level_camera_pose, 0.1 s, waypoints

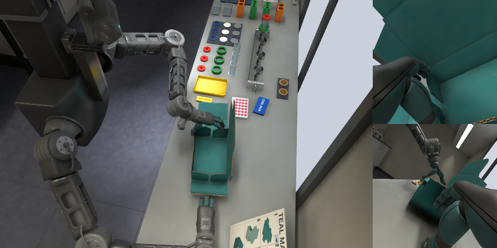R 41 1119 388, 6 82 57, 9 -57 82, 66, tips 15 6 124, 21 87 125, 4 88 125, -12 88 122. L 72 1097 743, 12 99 0, -99 12 -9, 96, tips 18 21 118, 21 -114 119, 4 -117 120, -13 -116 116. Base. Camera 1178, -2 81 58, 100 2 0
R510780347506582557509443582066t500500500i500500500m500500500r500500500 L518774436512599500401512491096t500500500i500500500m500500500r500500500 B500500500

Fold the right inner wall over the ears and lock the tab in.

R510780347506582557509443582067 L518777436507600500401507491096t500499501m501506504
